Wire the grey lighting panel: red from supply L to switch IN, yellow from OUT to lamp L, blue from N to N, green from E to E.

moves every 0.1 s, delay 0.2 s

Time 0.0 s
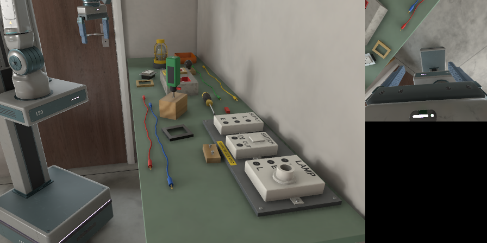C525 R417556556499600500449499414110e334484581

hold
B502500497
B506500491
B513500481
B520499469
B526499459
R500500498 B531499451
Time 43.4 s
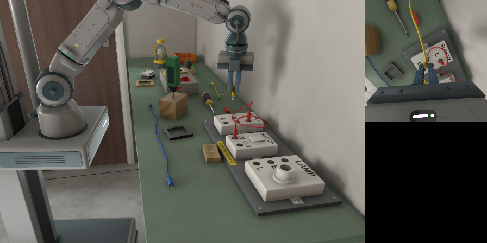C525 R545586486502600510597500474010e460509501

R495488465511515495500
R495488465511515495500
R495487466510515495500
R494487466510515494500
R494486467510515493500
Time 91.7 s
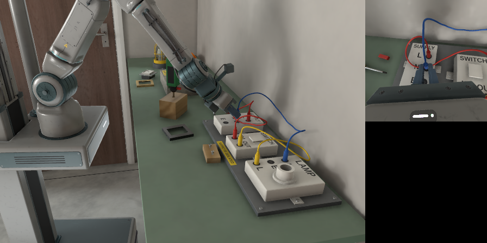C525 R547604478564571530541502409010e450501481

R504500502
R507500504
R509500504
R509499504
R508500503
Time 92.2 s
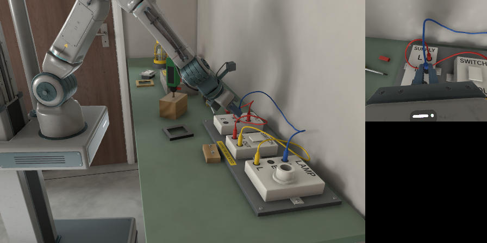C525 R549603479564571530541502409010e450501482

R506500503
R504500502
R500499501
R495499498
R490499495
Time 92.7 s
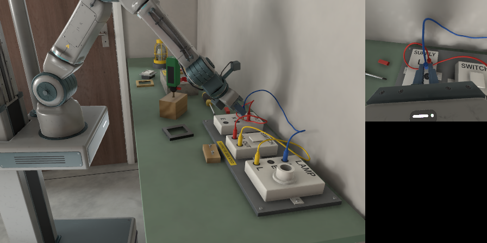C525 R552603480564571530541502409010e452503482

R488499493
R488499494
R492500497
R497501499
R500504500
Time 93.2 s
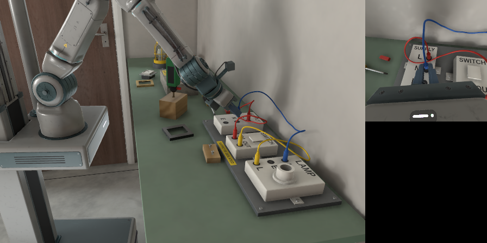C525 R547603478564571530541502409010e449501482

R500506500
R500505500
hold
hold
R500504500
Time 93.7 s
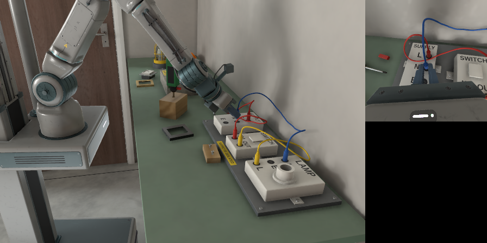C525 R547604478564571530541502409010e450501481

R500507500
R500510500
R500511500
R500512500
R499514500499500503500
hold
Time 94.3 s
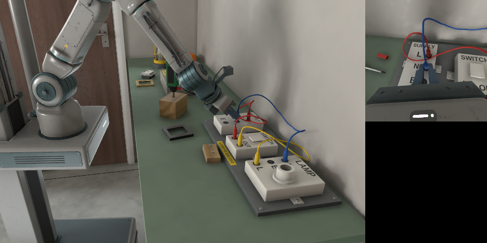C525 R547606478565570530541501409010e451502480

R499510499
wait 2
R499507499500500502500
R499504499
R499501500
R499498500
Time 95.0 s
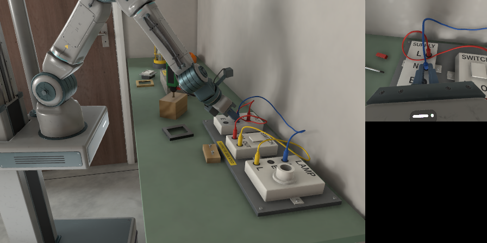C525 R547607478565570530542501409010e452503480

hold
hold
R499499500
hold
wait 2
R500500500
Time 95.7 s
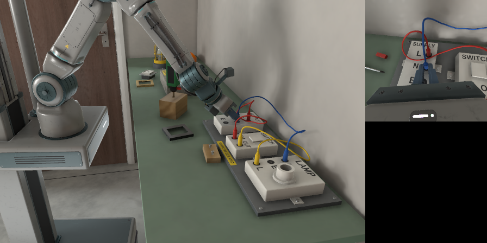C525 R547607478563571530541502409010e452503481

hold
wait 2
R500500500500500500510
R500500500500500500508
hold
hold
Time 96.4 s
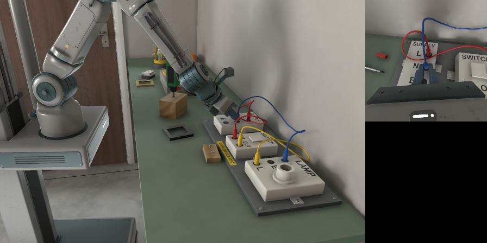C525 R547607478563571530541502409020e452503481

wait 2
R492487497499500499500
R484474495
R477462498498496502500
R477461505496492506500
R482466512494488508500
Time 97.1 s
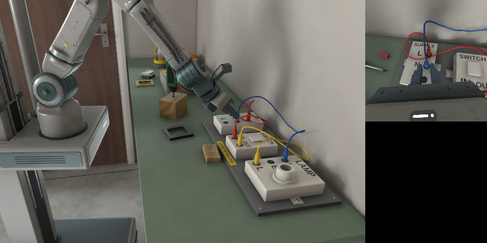C525 R544602477564571529541500409018e447499481

R486475519494486510507
R492485524493485511500
R496491528492484511508
R498496531491484510500
R500499532491485509505
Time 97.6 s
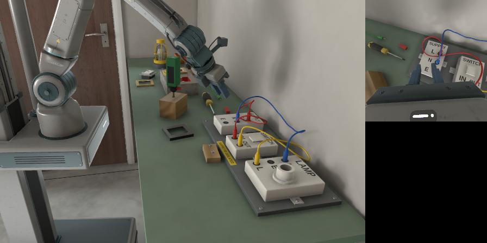C525 R536587484546582534559500419025e437493487

R501501532490485508500
R502502532490484508505
R503503532490484508500
R503504531490485507505
R504505531489485506500e516513524
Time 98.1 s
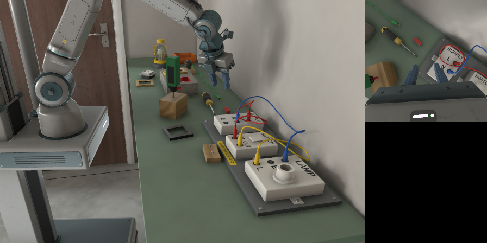C525 R536586500523593529579499439040e443497495

R504505531488485505505
R504505532488485505500
R504505532488485504505
R504505531488485504500
R504505531488484503504
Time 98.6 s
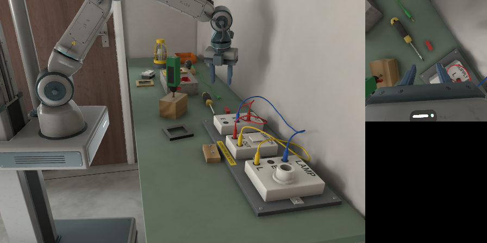C525 R538588516505599513593500463050e451504506

R504506531488484502500
R504506531488485501500
R504507531487485501500
R504508531487485500500
R503509530487485499500
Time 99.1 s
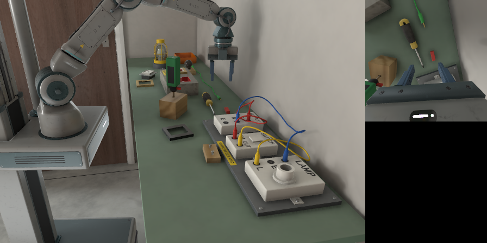C525 R541591532499600491600500490059e458513519

R503509530488485498500
R503511530488485498500
R503513530488485497500
R502515530488485496500
R501517529489487496500
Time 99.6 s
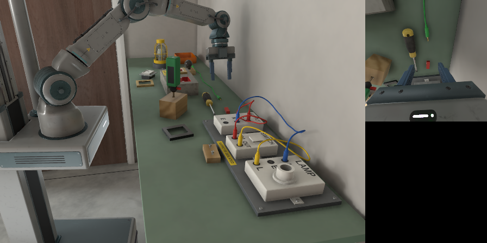C525 R543595547505596471599500515059e460524533

R500517524493491498500
R500516517497496499500
R500509508
hold
hold
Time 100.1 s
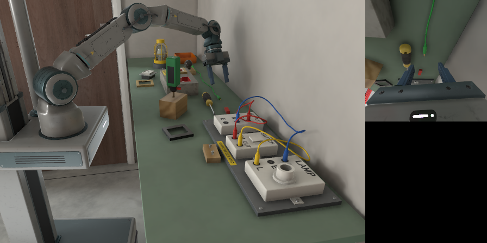C525 R544604562516588456593500536059e460534544

hold
R500505499496499499465
R501510498492498497500e495510513
R501515498489498495500e492515518
R501517497487498494500
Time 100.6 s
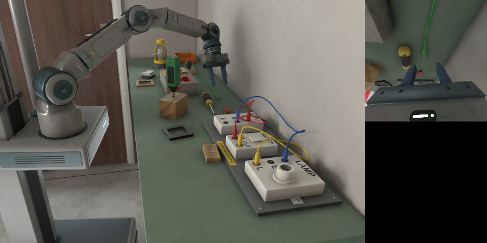C525 R544605562517588455593500536048e460535545

R500520496486498494500
R501521497487498494500
R501520498492499496500
R500517499496499498500
R500509499
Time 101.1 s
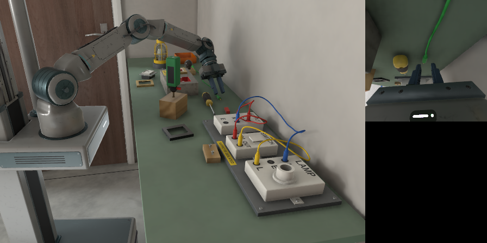C525 R545616561528572436592500540024e457545555

hold
R500500499
hold
R500500500500501500476
hold
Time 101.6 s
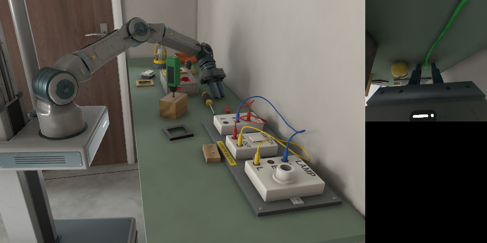C525 R545619561529571435591500541024e457548556

R500500500500500500500
hold
R500498499
R500488497
R500475494501502500500
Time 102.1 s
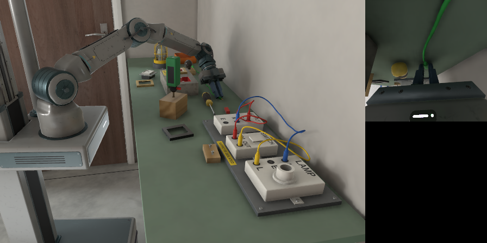C525 R545619561528571435592500540011e457548556

R500464491505506502500
R500460489509511504500
R500461489512514504500
R499465490512515504500
R499468489512515504500
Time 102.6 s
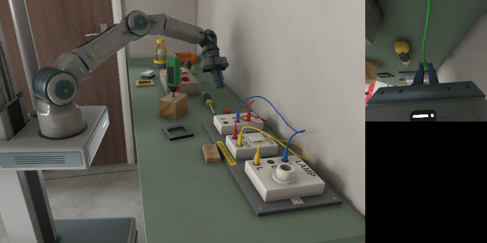C525 R545604557519577439595500530011e458541551

R499470486513515503500
R499471483513515502500
R499472480513515501500
R500477476513515500500
R499480473513515500500
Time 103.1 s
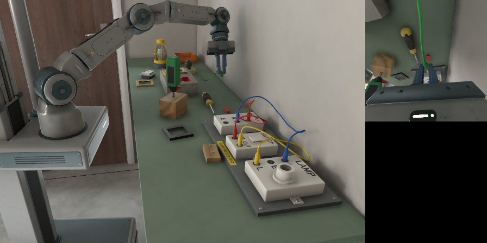C525 R544588550501590456600500503011e463534539

R499484470513515499500
R500488469513515498500
R500492468513515498500
R499495467513515497500e490476476
R499498466512515496500
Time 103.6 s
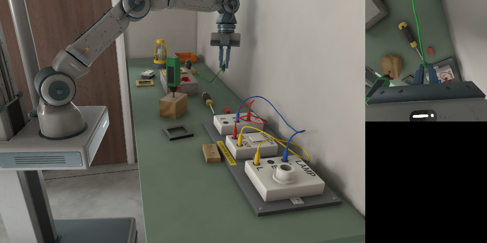C525 R543579535495598479597500476011e462521525

R499500466512515495500
R500501466512515495500
R500501466512515494500
R498501467511515494500
R497500467511515493500
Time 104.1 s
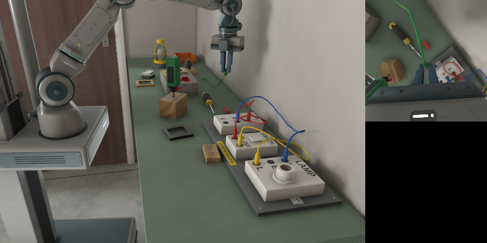C525 R543579519500600499588500453011e456509512

R497500467510515492500
R496500467510515492500
R494500467509515491500
R492500467509516491500
R489498468508516490500
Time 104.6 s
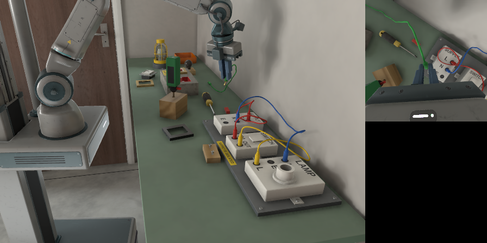C525 R541580502515597517573500431011e447500501

R487498469508515490500
R483497471507514490500
R481498473507515489500
R482503475506515488500
R486510477505515488500
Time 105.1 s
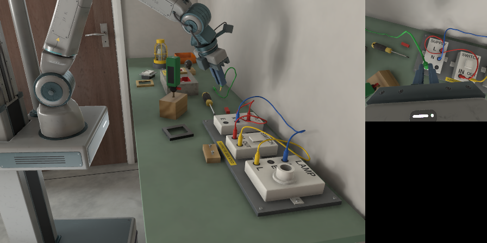C525 R533579485541588523549501413011e433492492

R497520483505515489500
R506527489504515489500
R513530495503512491500
R515529499502509493500
R516527501501507494500
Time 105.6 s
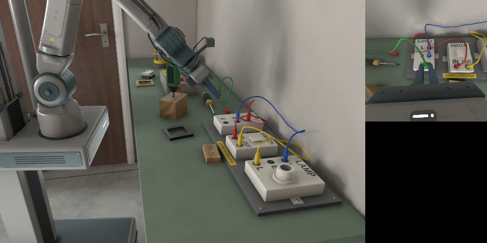C525 R531588476564575516524500403011e426489487

R514523502
R511516502
R506507501
hold
hold
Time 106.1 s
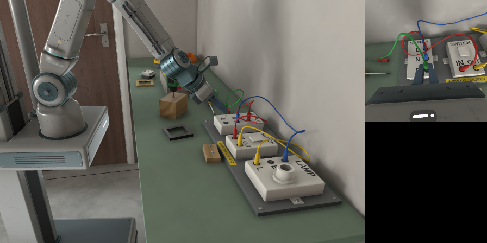C525 R537600476569571512516500401011e437494486

hold
hold
R499503501503500498500
R499506500504500496500
R500508499
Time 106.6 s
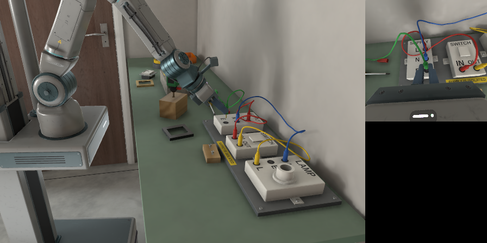C525 R537600476570571512516500401011e438494486

R500508499
R500507501
R500507500
R500508500
R500510499
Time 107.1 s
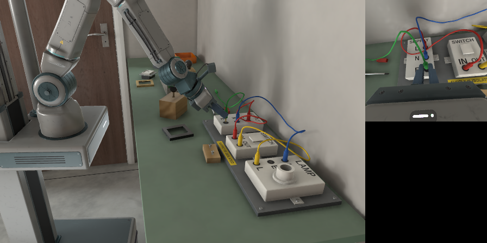C525 R537604477572568514517503401011e441496487

R500510500
R500511500
R499512500
R499514500500500502500
R499512500
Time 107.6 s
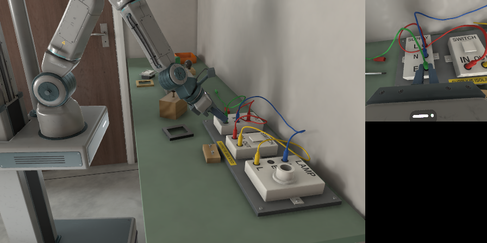C525 R537607476573567514517503401011e445498487

hold
hold
R499507500
R499504500500501503500
R499501500
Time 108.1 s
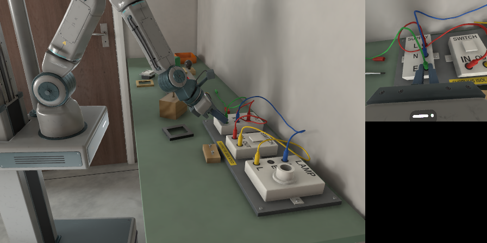C525 R538608476574566514517503401011e446498488

R499498500
hold
hold
R499498500500500500510
R499498500500500500507
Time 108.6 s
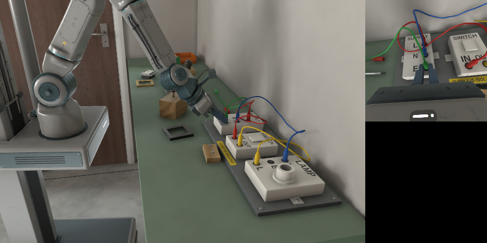C525 R538608476572568514516503401011e445498488

hold
hold
hold
hold
R492490499499499499500
R484478499497500499500
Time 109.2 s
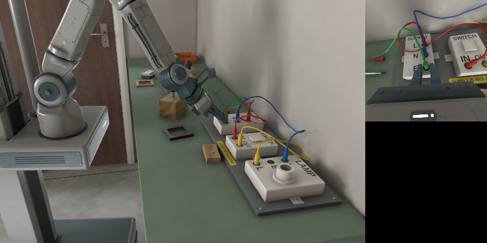C525 R537607476572568514516503401018e445498488

R476465503497503502500
R475461509498505505500
R481470509499506505500
R490482506500506504500
R495491506500505504500
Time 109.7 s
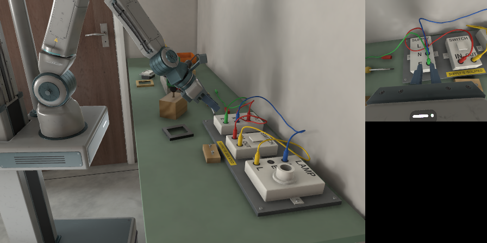C525 R529595478571570509513500401018e429490488

R496491504500505504500
R495490504500505503500
R495490505500505503500
R495491507500505504505
R496491509500505505500
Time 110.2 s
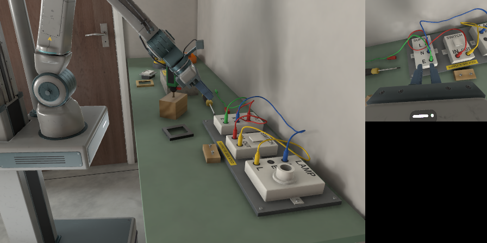C525 R525588481566575502503500400018e419487489

R496490510500506505500e493499511
R496490510500507505500
R496491510500507504500
R497491514501508505505
R499489523502511508500
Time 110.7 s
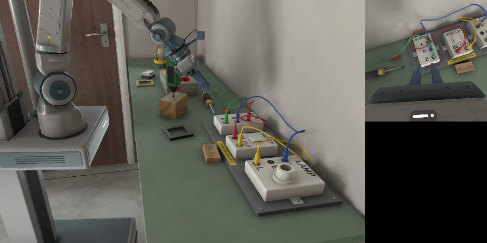C525 R523583485560580496493500400023e415487495

R501488532502515511504
R504490537502517512500e513507528
R506493538503517512505e518510530
R507495537504516511500e522513532
R508497538505516511504
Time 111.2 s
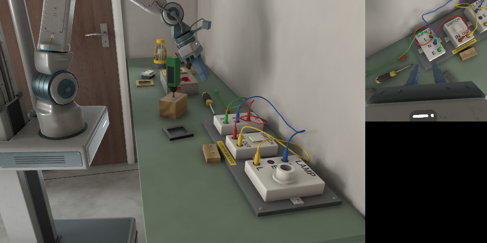C525 R523577498546588487472500404032e417488505

R510499538506516511500
R511500538507516511505
R511500538507516510500
R510500538507516510505
R511501536508516509500
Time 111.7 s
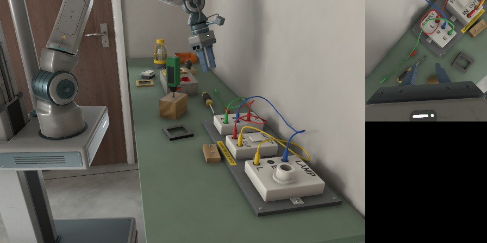C525 R528575517523596485444500417046e430496521

R511502536508516509504
R511502537509516508500
R510504537510516507504
R510507536510516507500
R509509536510516507500
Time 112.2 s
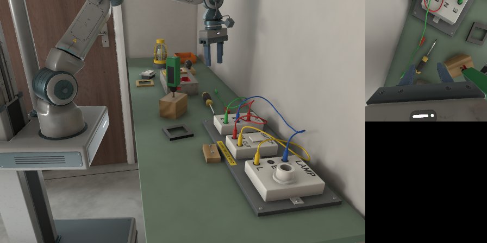C525 R534576535506600493424500435055e445508530

R509511536511516506500
R508513535511516505500
R507515533511516504500
R506518533511516504500
R505520532512516503500e505510507
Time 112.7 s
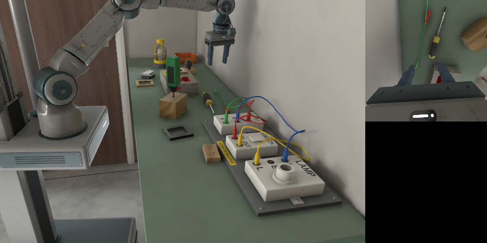C525 R540581556495599513407500462059e456519532

R505522530512516502500
R504524528512516502500
R503526527512516501500
R502529527511515500500
R502529527509512500500
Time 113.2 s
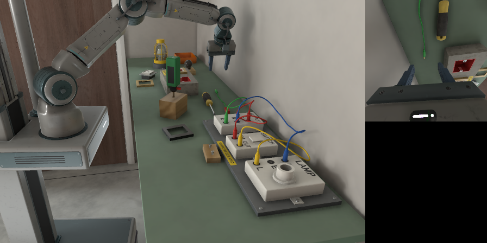C525 R543592572497594535400500490059e459524535

R501524521505507500500
R501516513502503500500
R500507507
hold
hold
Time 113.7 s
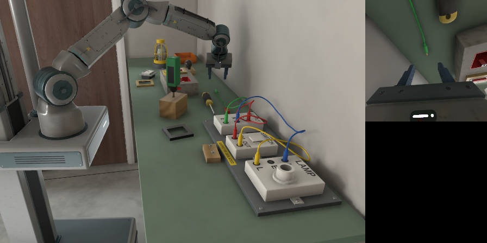C525 R544605584504589546400500508059e459527538

hold
hold
R499510498502498500467
R499520496504496500500
R500528495505494500500
R500529495505494500500e513512496
